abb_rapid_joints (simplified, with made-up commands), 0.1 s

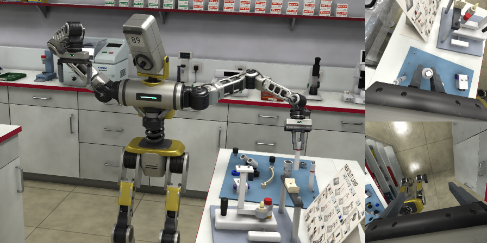R joints -5 132 43 103 -39 106 -140, 301 -269 483, 0 0 -100, 0 -100 0, 110. L joints 69 135 -85 91 -55 56 -46, 160 674 231, 49 7 -87, 12 -99 -1, 20. Torso joints 416. Base. Camera 2011 453 846, -95 -15 -28, -16 99 4
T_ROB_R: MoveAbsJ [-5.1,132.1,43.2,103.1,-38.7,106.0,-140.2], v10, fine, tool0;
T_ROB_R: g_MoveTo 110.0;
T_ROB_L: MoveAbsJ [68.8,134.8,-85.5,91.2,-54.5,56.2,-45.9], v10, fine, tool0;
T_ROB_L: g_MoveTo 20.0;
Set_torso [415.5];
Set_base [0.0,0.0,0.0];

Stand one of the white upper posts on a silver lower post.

T_ROB_L: MoveAbsJ [63.1,132.3,-77.4,93.3,-55.1,56.1,-37.8], v400, fine, tool0;
T_ROB_L: g_MoveTo 0.0;
Set_base [-0.1,0.0,0.0];
